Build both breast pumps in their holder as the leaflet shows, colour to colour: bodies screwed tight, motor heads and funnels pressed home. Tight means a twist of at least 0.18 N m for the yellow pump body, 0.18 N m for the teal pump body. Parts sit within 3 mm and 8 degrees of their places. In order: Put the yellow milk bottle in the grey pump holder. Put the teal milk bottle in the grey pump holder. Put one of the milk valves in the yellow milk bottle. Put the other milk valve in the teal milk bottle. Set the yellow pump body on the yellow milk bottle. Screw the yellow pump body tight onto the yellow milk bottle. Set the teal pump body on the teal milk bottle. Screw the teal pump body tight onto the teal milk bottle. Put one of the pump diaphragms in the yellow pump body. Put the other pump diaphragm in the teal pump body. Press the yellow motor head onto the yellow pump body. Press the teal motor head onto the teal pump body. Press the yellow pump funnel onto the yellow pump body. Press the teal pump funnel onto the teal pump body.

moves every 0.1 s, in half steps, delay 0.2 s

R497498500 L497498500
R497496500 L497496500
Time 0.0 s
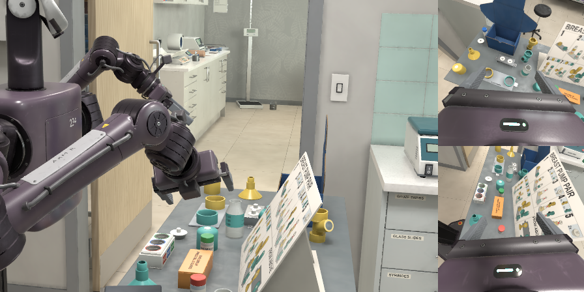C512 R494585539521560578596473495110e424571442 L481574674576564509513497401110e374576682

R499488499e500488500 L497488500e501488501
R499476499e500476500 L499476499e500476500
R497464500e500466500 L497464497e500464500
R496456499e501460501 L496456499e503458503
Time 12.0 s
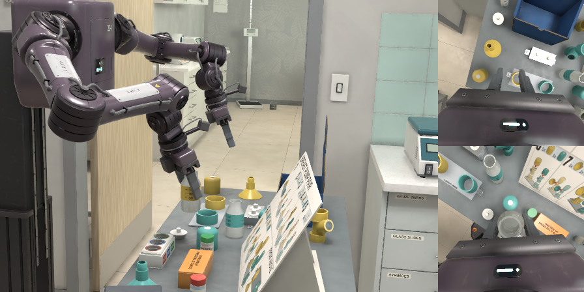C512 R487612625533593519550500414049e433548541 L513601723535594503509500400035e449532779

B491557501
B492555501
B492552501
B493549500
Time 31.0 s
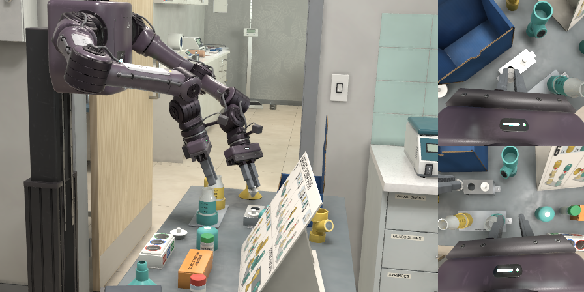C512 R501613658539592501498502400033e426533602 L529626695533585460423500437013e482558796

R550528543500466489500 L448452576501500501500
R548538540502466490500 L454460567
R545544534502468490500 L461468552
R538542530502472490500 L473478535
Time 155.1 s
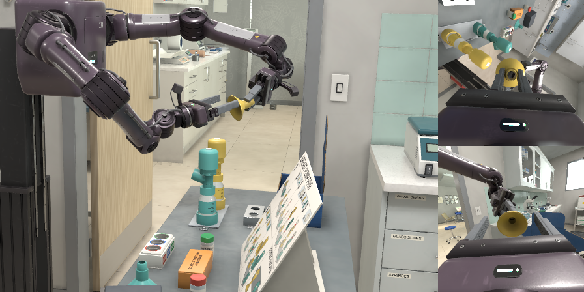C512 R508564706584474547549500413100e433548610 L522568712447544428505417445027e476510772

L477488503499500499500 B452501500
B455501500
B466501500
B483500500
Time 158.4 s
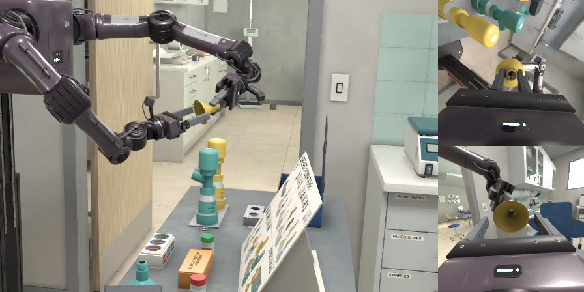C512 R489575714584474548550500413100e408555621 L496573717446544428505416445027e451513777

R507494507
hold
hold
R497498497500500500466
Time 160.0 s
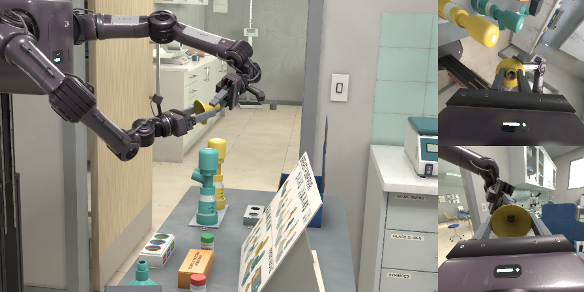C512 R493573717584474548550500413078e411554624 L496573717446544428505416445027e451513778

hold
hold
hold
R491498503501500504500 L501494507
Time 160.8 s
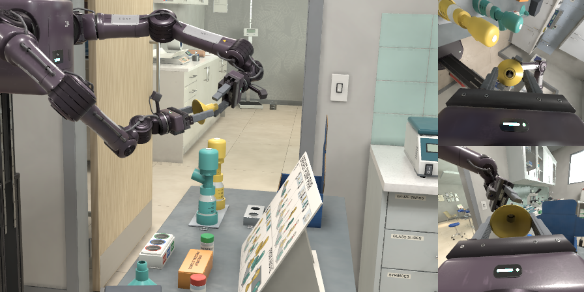C512 R491573718586481548549505413078e411553623 L498571720447545428504417445056e451513778

R468492545495508561500 L510500516527492459540
R462510529491516556500 L506506509532492458533
R455530508485524551500 L507506507533492454500
R449554488481530541500 L510506507534490452500
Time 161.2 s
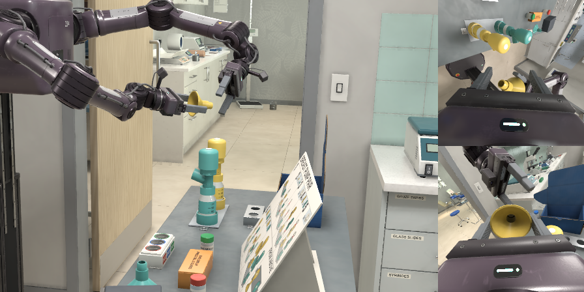C512 R486571728588520544539524411078e413545620 L503570725466570437486430430088e448503787

R449574471477536528500 L510502507534490449500
R454588461476536515500 L510502507533492451500
R462590456479532501500 L510500507533492454500
R472586454479528490500 L510500507532490455500
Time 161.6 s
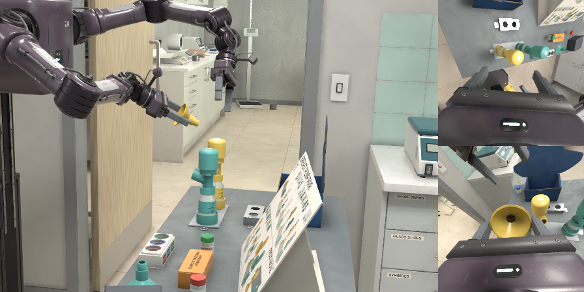C512 R476584725586549517510518402078e413552626 L505571727500590456471458414100e443498800

R479578456480524483500 L510498507527492459500
R483566463485520481500 L508496506524494465500e500478483
R488546473490514484500 L504496504519494473500e502480479
R490528482494508489500 L501496501511496483500
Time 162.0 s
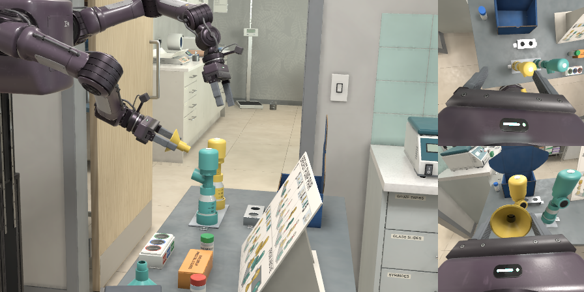C512 R471603716591541492490503401078e425539639 L508572729532592478468489406100e440493802

R493512490497504494500
L497498497501500499500
hold
hold
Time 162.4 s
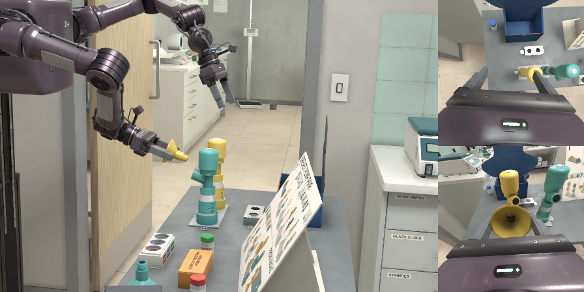C512 R469608713593534486485500401078e428538649 L509571730542590486469499405100e440490800

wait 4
L499496499
hold
hold
R500498497
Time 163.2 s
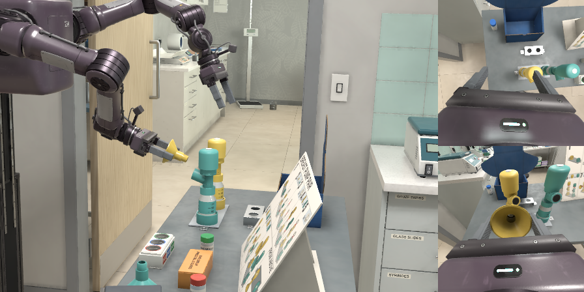C512 R469608713593534486485500401078e428538648 L509571730542590486469500405100e440490800

R506498497
R513498496
R518496493
R523496495501500501500
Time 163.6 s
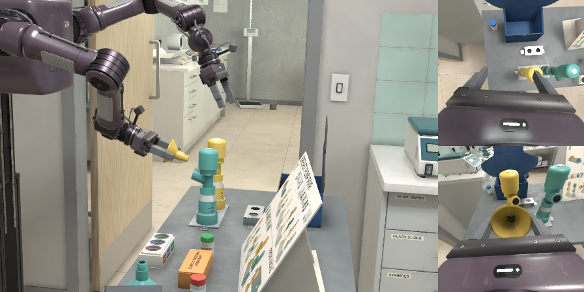C512 R470608713593534486485500401078e428538648 L509571730542590486469499405100e440490800

R520496495
R516496493
R514500494500500500500
R516504496
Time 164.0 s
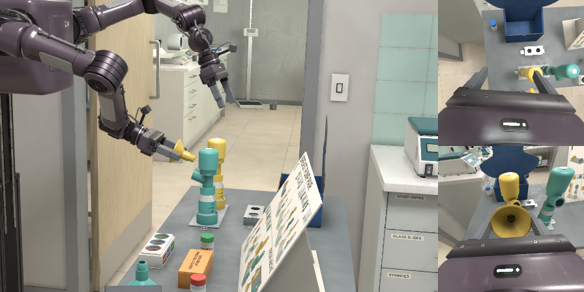C512 R475608712593535486484500401078e427539645 L509571730542590486469500405100e440490800

R516506496
R513504496
R511504497
R511502497
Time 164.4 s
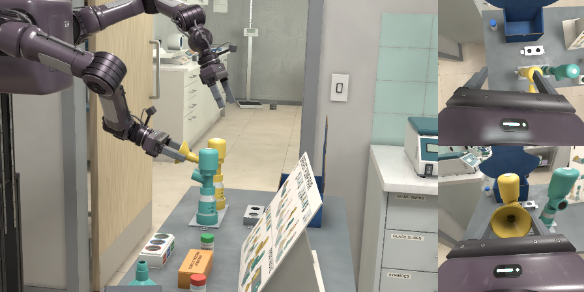C512 R480609711593535485484500401078e426540644 L509571730542590486469500405100e440490800

R507502496
hold
R500500497
hold
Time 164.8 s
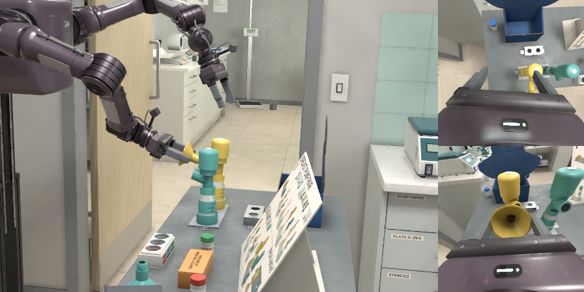C512 R482610711593535485484500401078e426541644 L509571730542590486469500405100e440490800

hold
R493496499
R486494500
R475490503
R467488504
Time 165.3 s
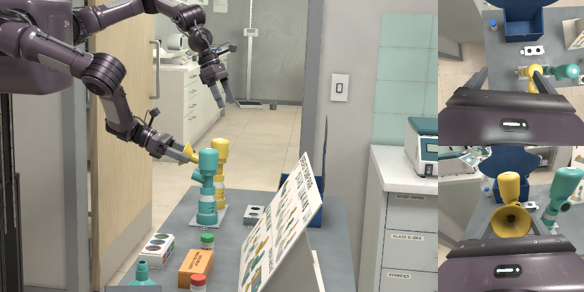C512 R482609711593535486484500401078e426540644 L509571730542590486469499405100e440490800

R465492504
R463498505499500499500
R466500505
R470502504
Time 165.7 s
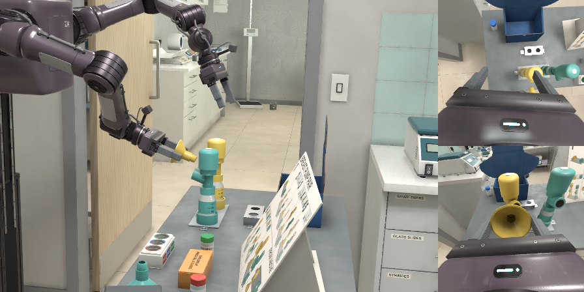C512 R475608712593535486485500401078e427539645 L509571730542590486469500405100e440490800

R479500501
R487500501
hold
hold
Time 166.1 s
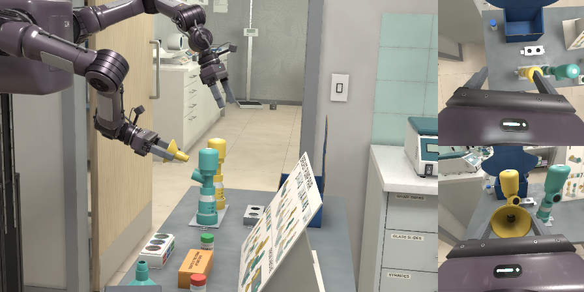C512 R470608713593535485485500401078e427538648 L509571730542590486469499405100e440490800

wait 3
R504496496
R514496494
R521496493
R523496492
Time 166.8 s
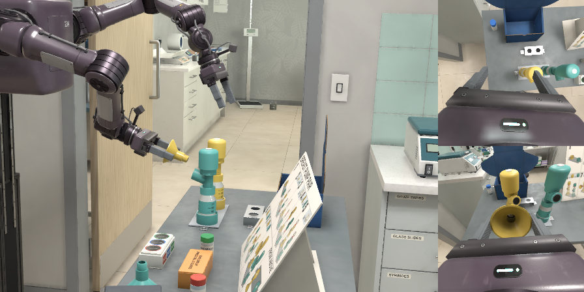C512 R470608713593535485485500401078e427539648 L509571730542590486469499405100e440490800

R518496493
R514496494501500501500
R516500496
R517504495
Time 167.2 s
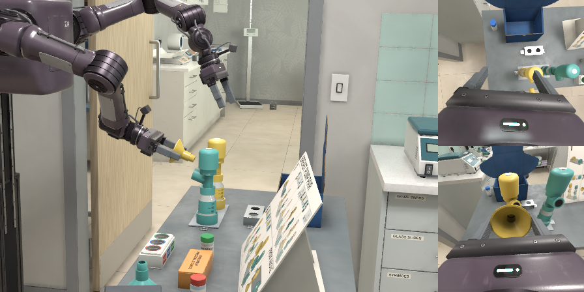C512 R475608711593535485484500401078e427539645 L509571730542590486469500405100e440490800

R516504496
R513504496
R511504497
R510502496
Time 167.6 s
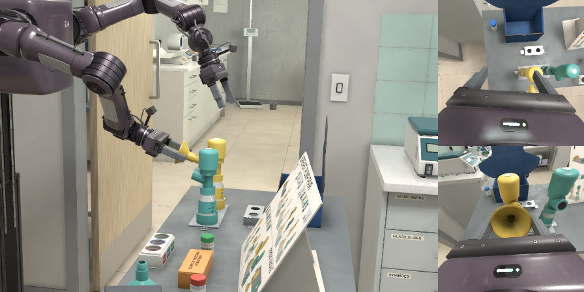C512 R479608711592535485484500401078e426540644 L509571730542590486469500405100e440490800

R507502496
hold
hold
hold
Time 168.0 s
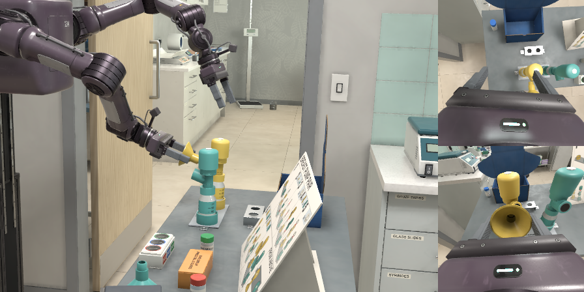C512 R482609710592535485484500401078e426540644 L509571730542590486469500405100e440490800

hold
R493496499
R486494500
R475490503
R467488504
R465492504
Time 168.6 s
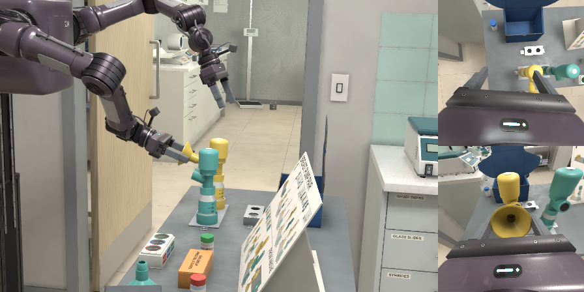C512 R481609711592536486485500401078e426540644 L509571730542590486469499405100e440490800

R465498504500500497500 L496498499
R467502507
R470502507499500499500
R479500501
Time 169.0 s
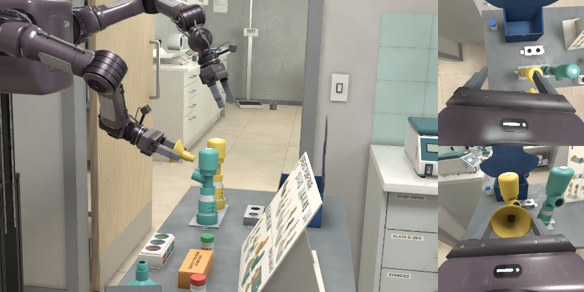C512 R474608712593535486485500401078e427538646 L509571730542590486469500405100e440490800

R487500501
hold
hold
R497498497
